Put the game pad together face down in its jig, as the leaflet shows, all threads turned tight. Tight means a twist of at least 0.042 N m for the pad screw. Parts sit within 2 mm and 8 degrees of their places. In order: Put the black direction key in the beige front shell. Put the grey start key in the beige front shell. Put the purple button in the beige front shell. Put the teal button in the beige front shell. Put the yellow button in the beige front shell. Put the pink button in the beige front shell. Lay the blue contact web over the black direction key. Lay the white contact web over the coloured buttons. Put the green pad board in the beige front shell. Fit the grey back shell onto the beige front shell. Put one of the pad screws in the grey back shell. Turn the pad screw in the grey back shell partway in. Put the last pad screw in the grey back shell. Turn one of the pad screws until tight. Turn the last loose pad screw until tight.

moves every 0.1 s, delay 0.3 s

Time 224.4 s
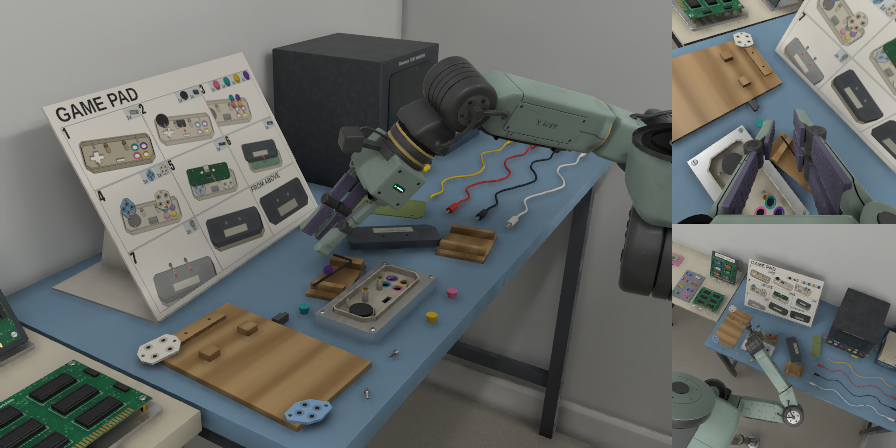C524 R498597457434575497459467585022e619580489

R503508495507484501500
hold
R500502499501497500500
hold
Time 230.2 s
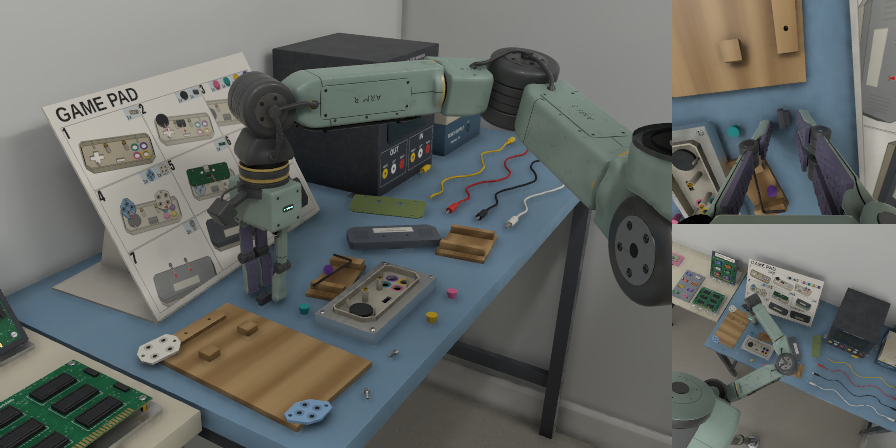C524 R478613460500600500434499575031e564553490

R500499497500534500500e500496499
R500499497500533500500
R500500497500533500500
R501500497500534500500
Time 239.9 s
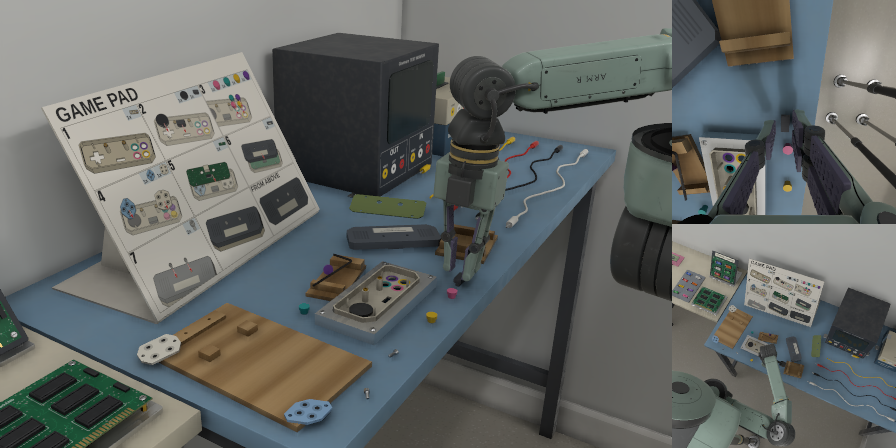C524 R545612471497600501585503447020e637543473

hold
R500500500500500500489
hold
hold
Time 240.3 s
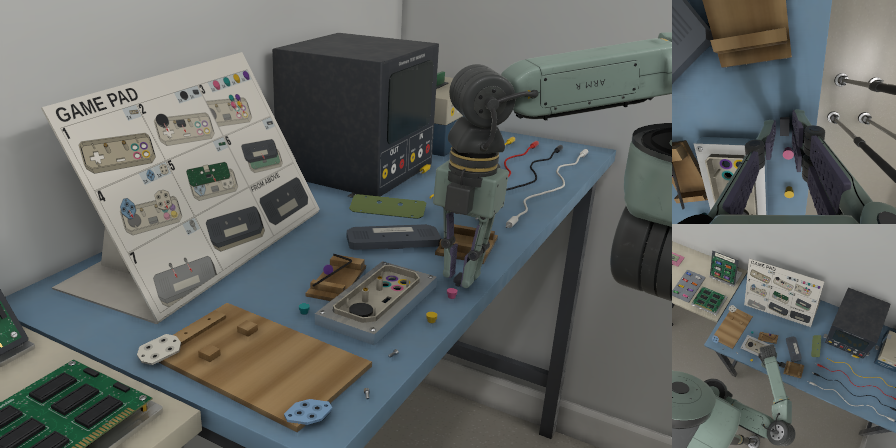C524 R545613471497600501585503447020e637543473

hold
R500500500500500500496
hold
R500494500500500500504
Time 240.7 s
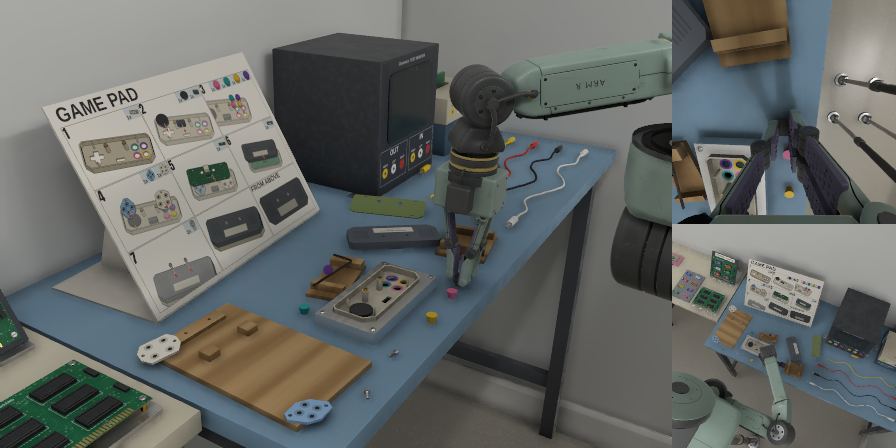C524 R545613471497600501585503447011e637543473

R500483500
R493476496500500499500e493496504
R481476489499500498500e477502517
R468483482498500497500e460501526
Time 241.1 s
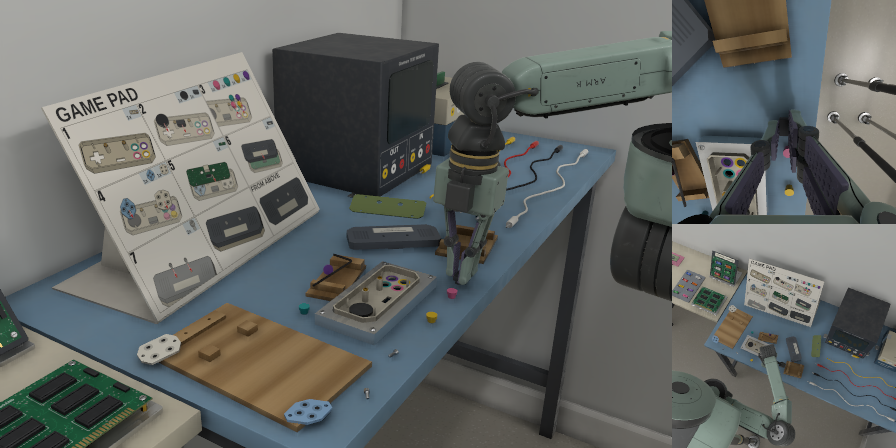C524 R545610471497600501585503447010e637542472

R459492477498500497500e445505532
R455498474498501496500e438503530
R456501474497501496500e439495520
R464503478e449492510
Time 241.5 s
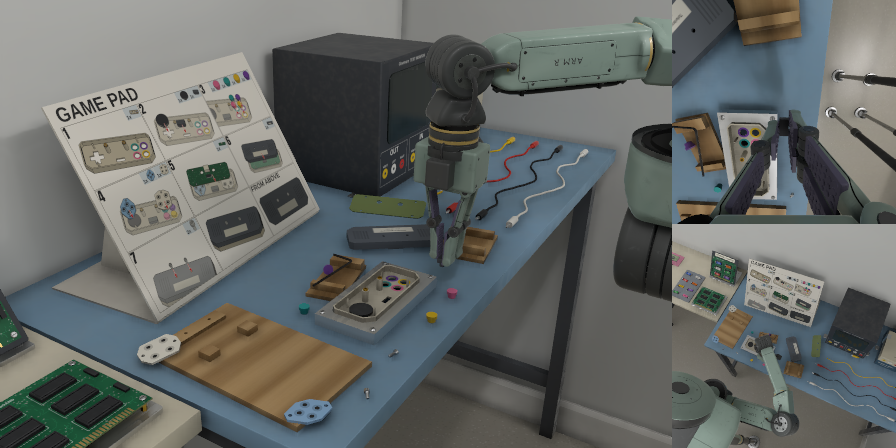C524 R533603464501600499585499447010e622542481

R475505485499500499500
R487506492499500500500
hold
hold
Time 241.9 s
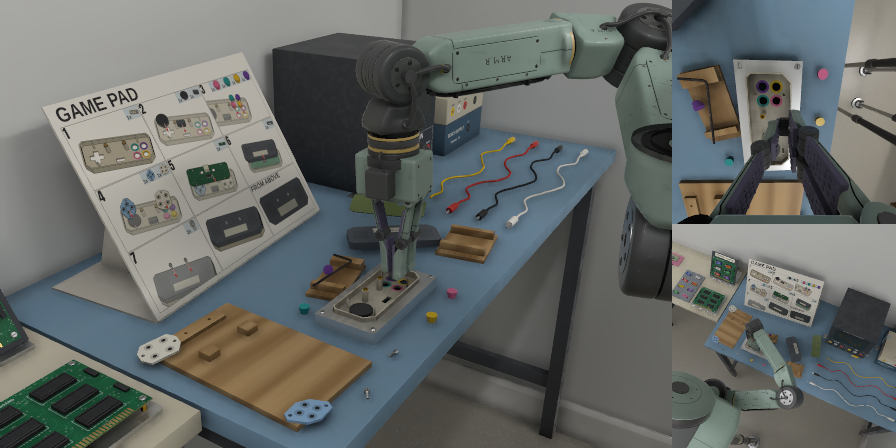C524 R519604455506600497584494447010e601540487

hold
hold
R500507501500500501500
R501513501500500502500
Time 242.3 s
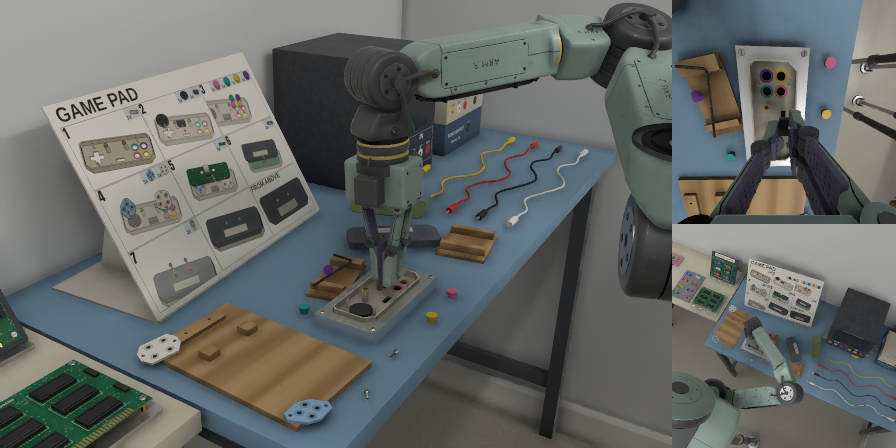C524 R517605454505600496584493447010e599540488

R501514500499500502500
R501511500499500502500
R500506500
hold
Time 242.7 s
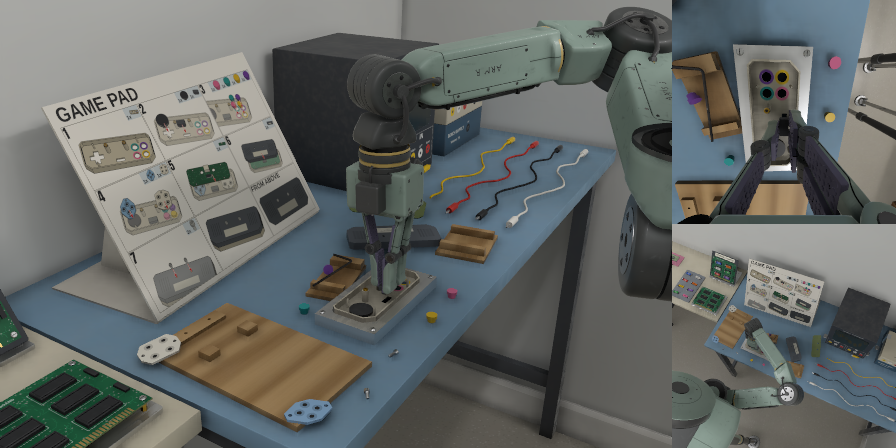C524 R518609455503600495584495447010e600543488

hold
R500500500501500500510
R500500500501500500503
R500500500500500500500
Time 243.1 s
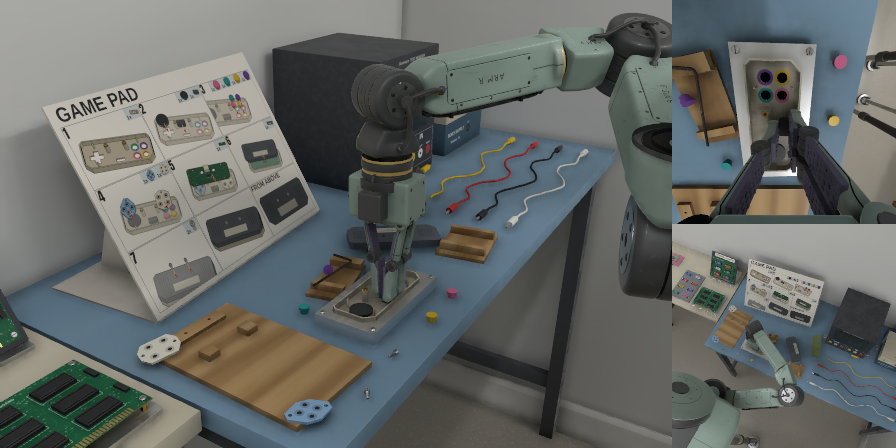C524 R518610454502600495584495447010e601544489

hold
hold
hold
hold
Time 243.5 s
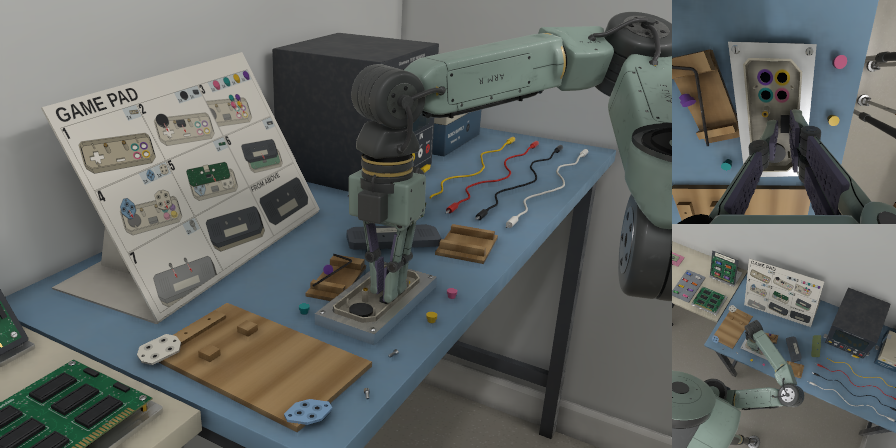C524 R518610455502600495584496447014e601543489

R500490500
R500480501501499500500
R500477505503492503500
R500483510506484507500
R501491514509477510500e521511499
R501497515511474511500e525517500
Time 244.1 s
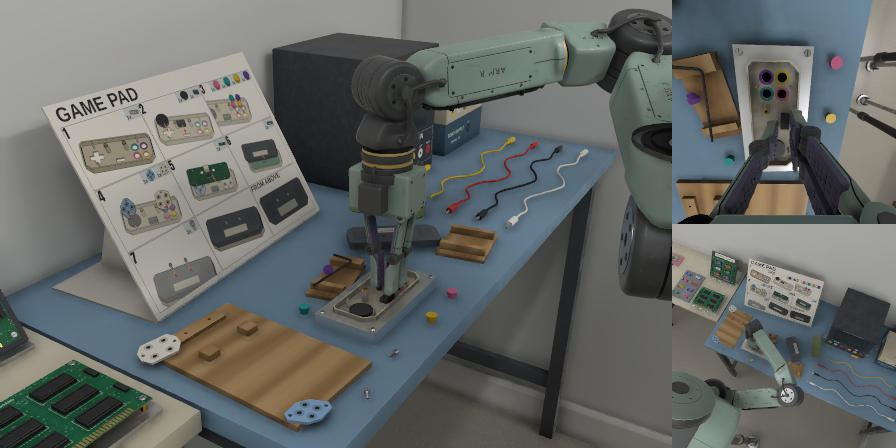C524 R518605455502600497585497448014e602541487

R501499516512472512500
R501499517512471513500
R501500517512471513500
R502500517512472512500
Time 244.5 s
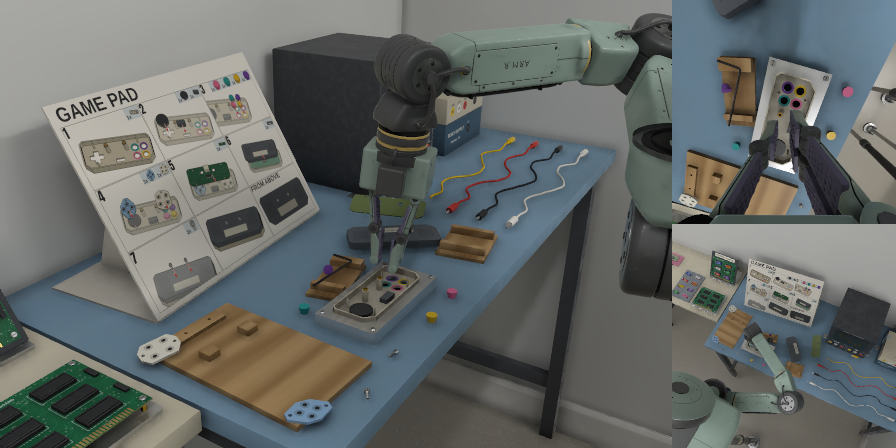C524 R518602461487599508597515480014e612547487

R501500517513472512500
R501499518512472512500
R501500519512471513500
R501500519512471513500
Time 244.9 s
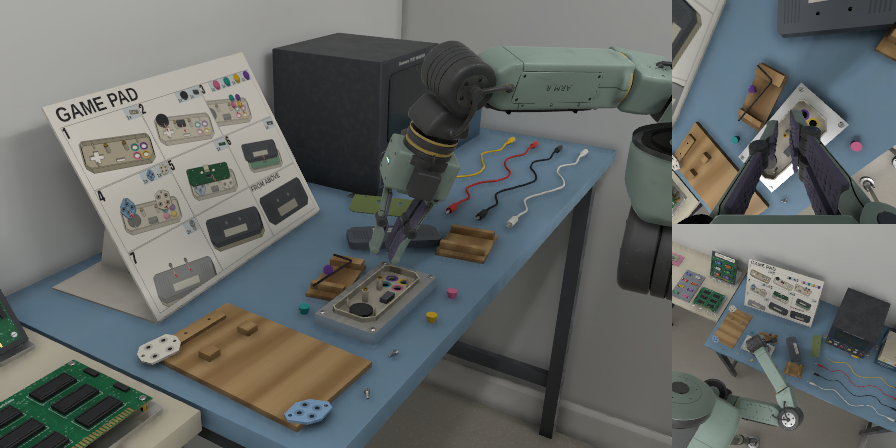C524 R518601468465592514592532523014e628560484

R501500518513471512500
R501500517512473511500
R500501513509480508500
R500500508505489505500
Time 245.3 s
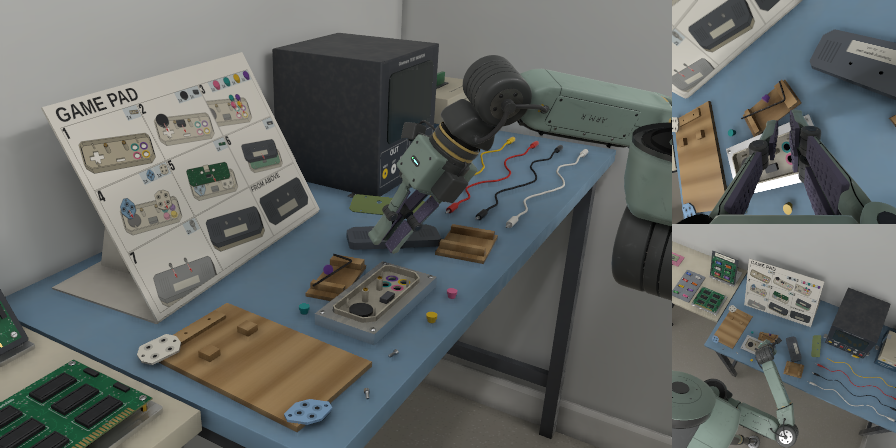C524 R519601475443582510568539563014e641579476

R500500504502495502500
R500500501501498501500
hold
hold
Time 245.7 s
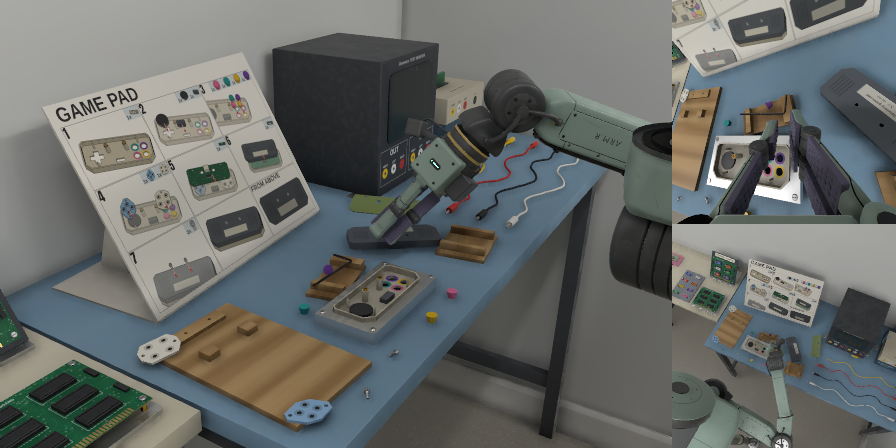C524 R519601480433574504546537581014e644588472

R494503501499500491500
R487506502499500481500
R480508504499500474500
R478510504499500471500
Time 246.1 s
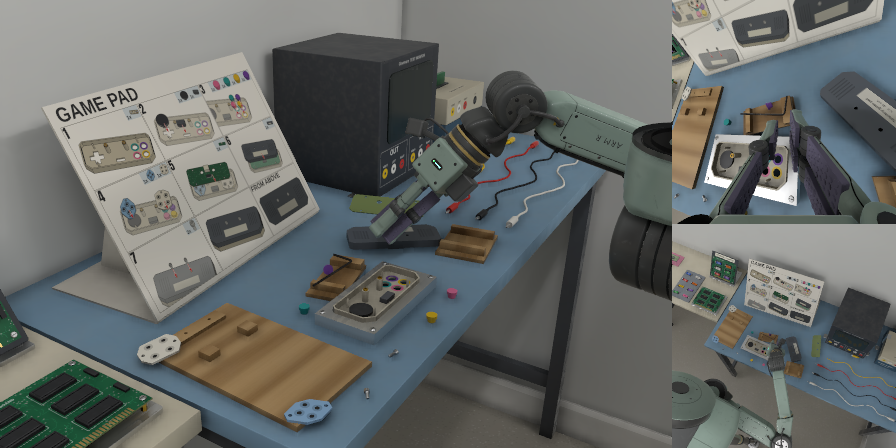C524 R519602480434575503545537581014e642586474

R478510504499500470500
R478510504499500470500
R481511504499500474500
R484512503500500480500
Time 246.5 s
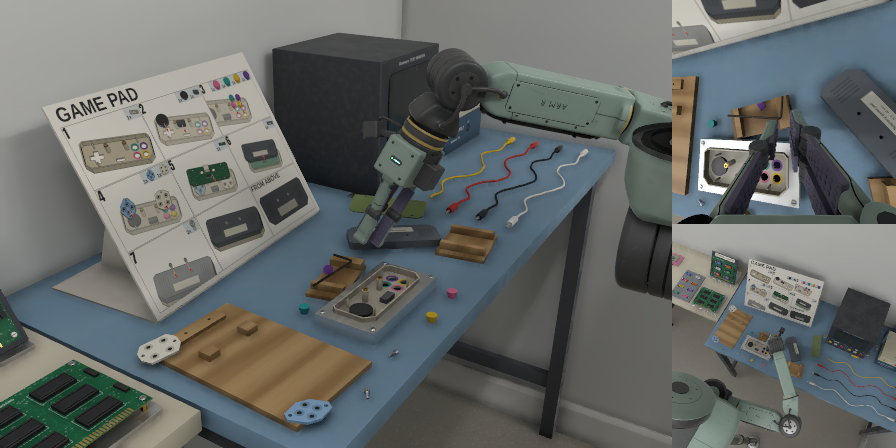C524 R511605482465594501555519581014e616563489

R492512502500500489500
R497510500
R501506500
hold
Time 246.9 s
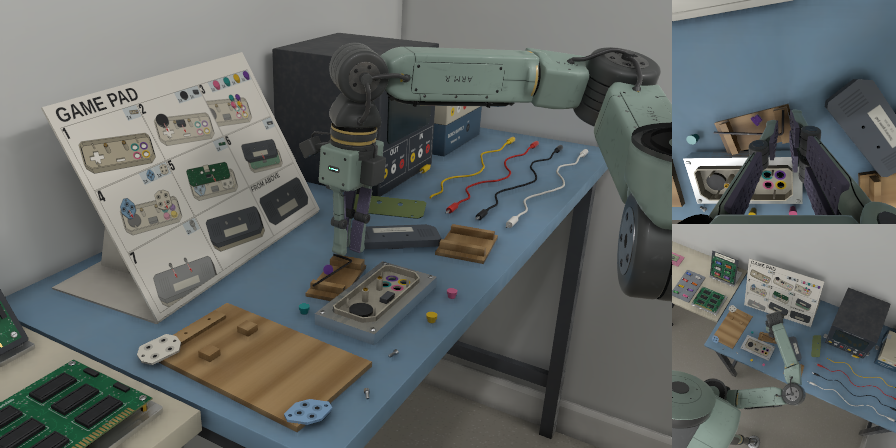C524 R503610483499600500559501581014e593554493

hold
hold
R500501500500500500486
hold
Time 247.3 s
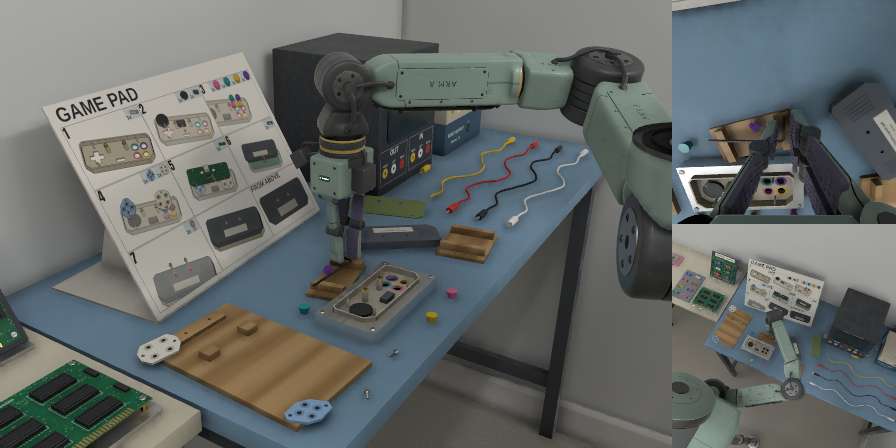C524 R503612483500600500559500581013e593555493

hold
hold
hold
hold
hold
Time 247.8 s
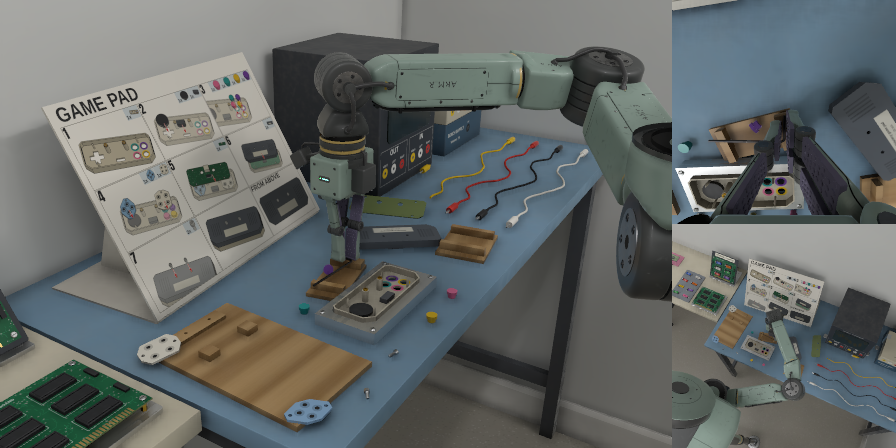C524 R503612483500600500559500581003e593555493

hold
R500499500500498500500
R501499500500495500500
R502499500500492500500
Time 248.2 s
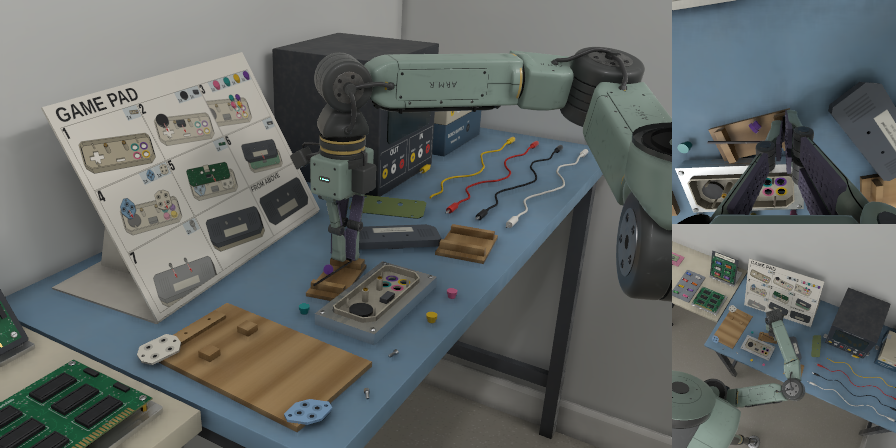C524 R503612483500600500559500581002e593555493

R502499499500490500500
R502500499500489500500
R503500499500489500500
R503500500500490500500
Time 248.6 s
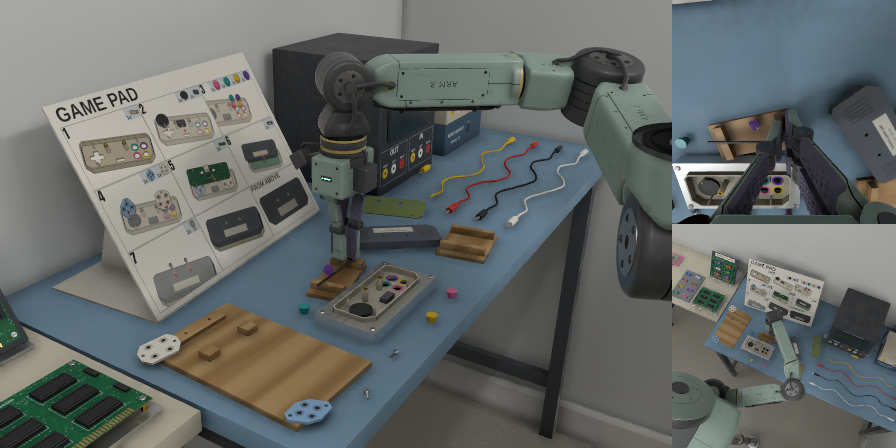C524 R504612483500600500552500585002e594555493

R502501500500491500500
R501501500500494500500
R501501500500497500500
hold
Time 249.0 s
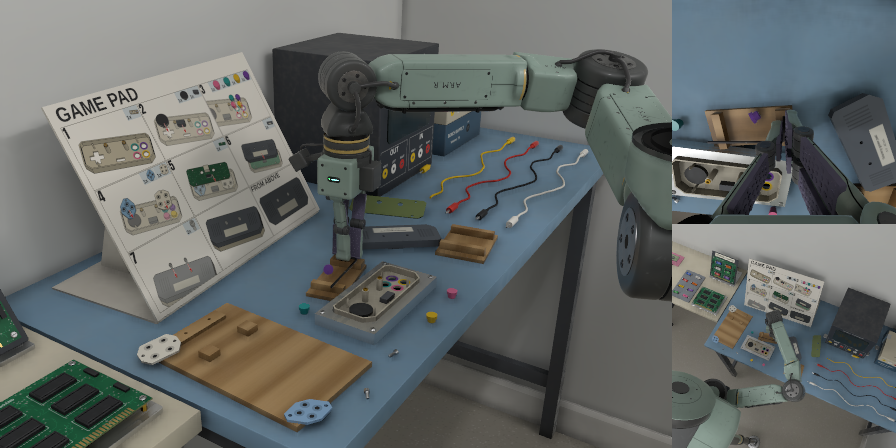C524 R505612483500600500538500592002e595556493

R500500500
hold
R500500500500500500510
R500499500500500500506
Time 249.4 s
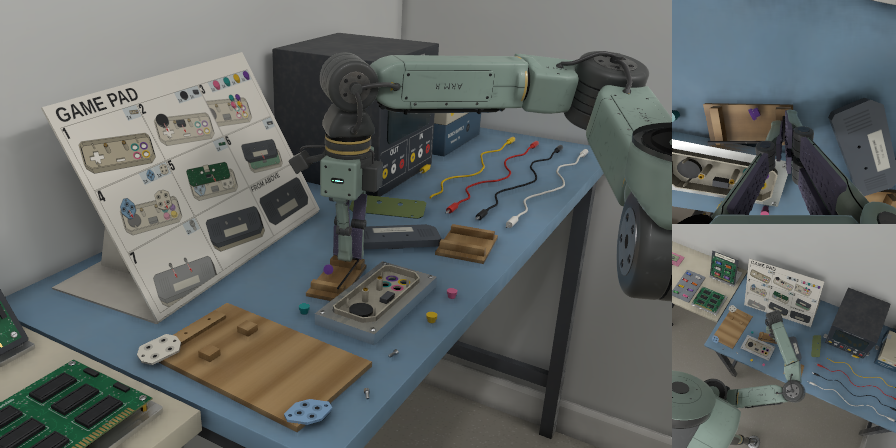C524 R505612483500600500534500594002e595556493

hold
hold
hold
hold
R499494499500495500511
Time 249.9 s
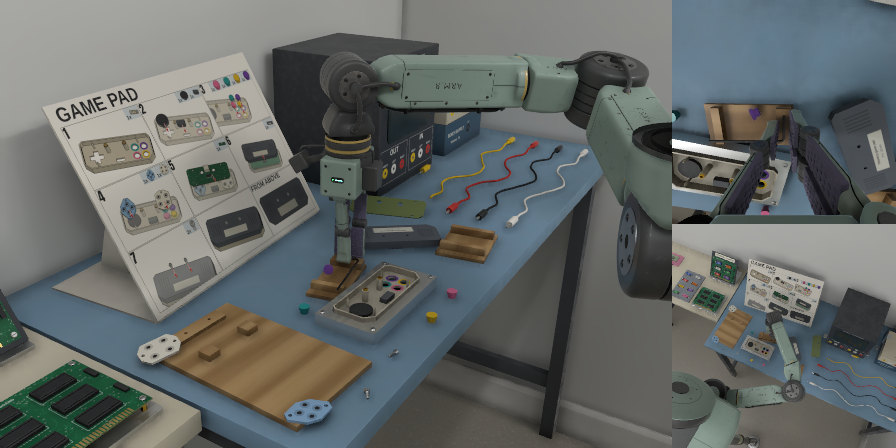C524 R505612483500600500534500594012e595556493

R499489498500489500500
R498491496500478500500
R497496495500469500500e494509502
R496500494500465500500e493509502
R495500494500464500500e494508502
